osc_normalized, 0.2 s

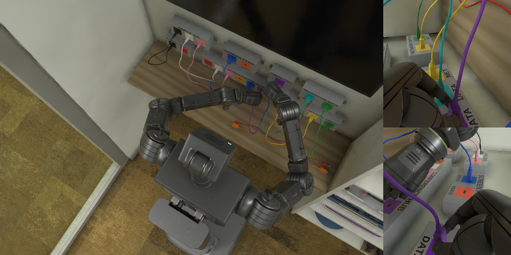R 579 -26 1146, 75 0 -67, 0 100 0, 5, tips 13 28 104, 13 52 106, 5 38 52, -8 36 47, -18 36 43. L 580 40 994, 75 0 -66, 0 100 0, 5, tips 13 -27 105, 13 -51 107, 5 -38 53, -9 -36 47, -18 -35 42. Base. Camera -109 -155 2504, 25 24 -94, 53 -85 -7

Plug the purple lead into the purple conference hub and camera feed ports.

[-0.004, -0.004, -0.003, 0.000, 0.000, 0.000, 1.00, 0.000, 0.000, 0.000, 0.000, 0.000, 0.000, 0.000, 0.000, 0.000, 0.000, 0.000, 0.000, 0.000, 0.000, 0.000, -0.004, -0.004, 0.001, 0.000, 0.000, 0.000, 1.00, 0.000, 0.000, 0.000, 0.000, 0.000, 0.000, 0.000, 0.000, 0.000, 0.000, 0.000, 0.000, 0.000, 0.000, 0.000, 0.000, 0.000, 0.000]
